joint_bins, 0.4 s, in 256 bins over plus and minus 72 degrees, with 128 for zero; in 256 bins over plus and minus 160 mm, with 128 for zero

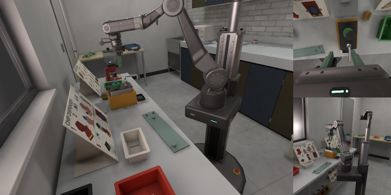R joints 60 38 56 0 86 -32, 292 -540 315, 0 0 -100, -48 -88 0, 56. Torso joints 481. Base. Camera 923 271 564, -65 -61 -45, -65 75 -9

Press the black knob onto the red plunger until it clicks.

127 117 142 128 125 129 130 128 128 128 128
